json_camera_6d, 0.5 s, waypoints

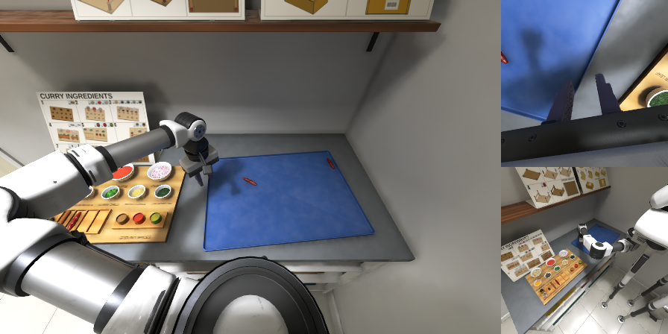R -161 44 644, 0 67 74, -73 50 -46, 32. Base. Head 0 48. Camera 592, 0 -67 -74
{"arm": {"position": [-0.161, 0.044, 0.644], "rotation": [0.679, 0.545, -0.491, -0.734, 0.501, -0.459], "gripper": 0.032}, "base": [0.000, 0.000, 0.000], "head": [0.000, 0.837]}

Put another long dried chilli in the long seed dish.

{"arm": {"position": [-0.004, 0.025, 0.691], "rotation": [0.838, 0.407, -0.364, -0.546, 0.618, -0.565], "gripper": 0.032}, "base": [0.000, 0.000, 0.000], "head": [-0.002, 0.837]}
